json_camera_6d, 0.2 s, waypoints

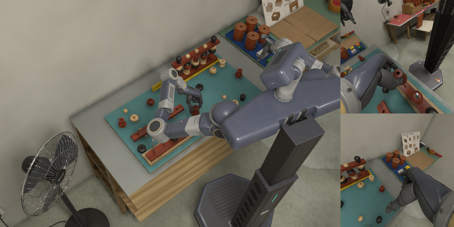R 498 -332 1849, -38 41 83, 36 -76 54, 72, tips 15 -12 123, 15 106 124, 6 43 74, -10 40 66, -22 39 60. L 132 -29 1767, 11 82 55, -97 21 -11, 10, tips 16 -30 124, 16 -64 125, 7 -45 63, -11 -43 55, -22 -42 51. Base. Camera 1650, 1 -57 -82
{"right": {"position": [0.498, -0.332, 1.849], "rotation": [-0.850, -0.506, -0.146, 0.361, -0.761, 0.539], "gripper": 0.072, "thumb": [0.015, -0.012, 0.123], "index": [0.015, 0.106, 0.124], "middle": [0.006, 0.043, 0.074], "ring": [-0.010, 0.040, 0.066], "little": [-0.022, 0.039, 0.060]}, "left": {"position": [0.132, -0.029, 1.767], "rotation": [0.211, 0.524, -0.825, -0.971, 0.212, -0.114], "gripper": 0.010, "thumb": [0.016, -0.030, 0.124], "index": [0.016, -0.064, 0.125], "middle": [0.007, -0.045, 0.063], "ring": [-0.011, -0.043, 0.055], "little": [-0.022, -0.042, 0.051]}, "base": [0.000, 0.000, 0.000]}

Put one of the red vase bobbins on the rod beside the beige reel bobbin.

{"right": {"position": [0.498, -0.332, 1.849], "rotation": [-0.850, -0.507, -0.146, 0.361, -0.760, 0.540], "gripper": 0.072, "thumb": [0.015, -0.012, 0.123], "index": [0.015, 0.106, 0.124], "middle": [0.006, 0.043, 0.075], "ring": [-0.010, 0.040, 0.066], "little": [-0.021, 0.039, 0.060]}, "left": {"position": [0.132, -0.005, 1.801], "rotation": [0.211, 0.525, -0.824, -0.971, 0.210, -0.115], "gripper": 0.000, "thumb": [0.018, -0.047, 0.119], "index": [0.018, -0.046, 0.119], "middle": [0.007, -0.045, 0.063], "ring": [-0.011, -0.044, 0.055], "little": [-0.022, -0.042, 0.051]}, "base": [0.000, 0.000, 0.000]}
